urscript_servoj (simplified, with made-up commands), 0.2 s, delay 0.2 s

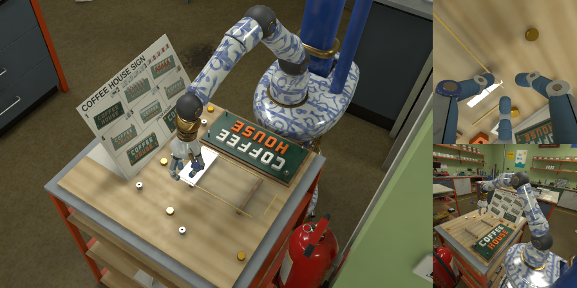R joints 15 33 8 82 -3 54 61, 625 -89 99, 20 0 -98, 37 -93 7, 34, tips 0 -25 147, 22 12 146, -21 13 146. Torso joints 484. Base. Camera 1220 398 1209, -53 -33 -79, -54 84 1
servoj([0.2666, 0.5740, 0.1395, 1.4343, -0.0491, 0.9345, 1.0564])
rq_move(194)
set_thumb([0.000, -0.025, 0.147])
set_index([0.022, 0.012, 0.146])
set_middle([-0.021, 0.013, 0.146])
set_torso([0.484])
set_base([0.000, 0.000, 0.0000])

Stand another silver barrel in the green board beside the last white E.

servoj([0.2135, 0.8127, -0.0305, 1.0295, -0.1126, 1.0304, 1.4853])
rq_move(193)
set_index([0.022, 0.013, 0.146])
